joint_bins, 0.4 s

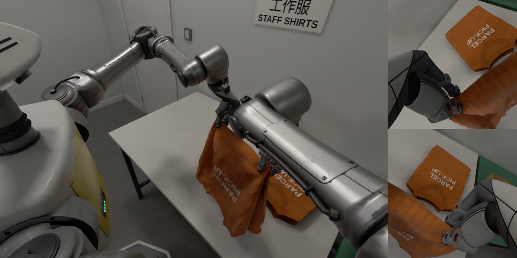R joints 96 65 -78 128 86 -80 85, 553 -143 376, -31 1 -95, 95 1 -31, 3, tips 16 36 135, 25 54 136, 9 56 136, -11 52 131. L joints 94 55 -73 125 85 -87 90, 553 76 376, -31 1 -95, -95 0 31, 0, tips 16 -38 135, 26 -54 136, 2 -54 135, -11 -50 131. Torso joints 794. Base. Camera 226 -363 792, 34 70 -63, 89 -45 -2

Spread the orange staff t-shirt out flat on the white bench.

128 128 128 128 128 128 128 0 128 128 128 128 128 128 128 128 128 128 128 128 128 128 128 128 128 128 128 0 128 128 128 128 128 128 128 128 128 128 128 128 128 148 62 138
